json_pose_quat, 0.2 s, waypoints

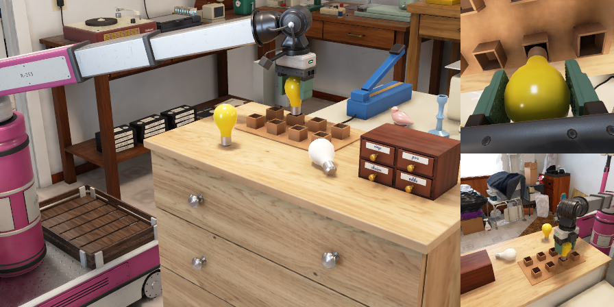R 370 -921 98, 1 -1 -100, 0 100 -1, 59. Camera -873 -1907 574, 66 65 -38, 70 -72 -3
{"arm": {"position": [0.370, -0.921, 0.098], "rotation": [0.004, 0.000, 1.000, -0.004], "gripper": 0.059}}

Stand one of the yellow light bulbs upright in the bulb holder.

{"arm": {"position": [0.370, -0.921, 0.081], "gripper": 0.055}}
